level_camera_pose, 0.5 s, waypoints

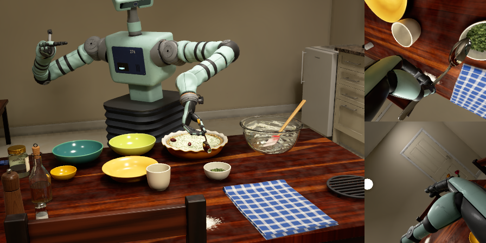R -521 182 1824, 85 -17 -50, -51 -1 -86, 81, tips 13 -10 103, 18 89 104, 3 90 105. L 58 454 1447, 66 43 -61, 71 -63 32, 0, tips 15 -36 104, 18 -45 106, 4 -44 105. Camera 1405, -1 28 96, 100 3 0
R370546706585483450449499414081t500500500i500500500m500500500 L514614612566543439571437532000t500500500i500500500m500500500

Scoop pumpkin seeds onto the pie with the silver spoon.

R370545706 L515617611560524424569436534000t502470483i497525487m500509495
